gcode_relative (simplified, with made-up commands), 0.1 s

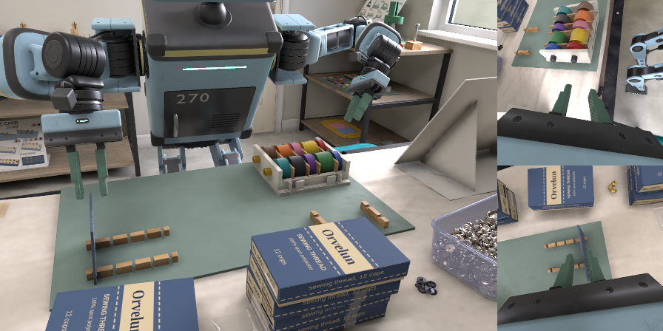R 633 -297 137, 42 2 -91, 9 -100 2, 24. L 317 352 106, 37 -56 -74, -91 -6 -41, 32. Base. Camera 1232 -224 454, -86 27 -44, 28 96 2

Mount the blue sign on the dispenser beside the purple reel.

T1 G91 G1 X0.8 Y0.0 Z0.5
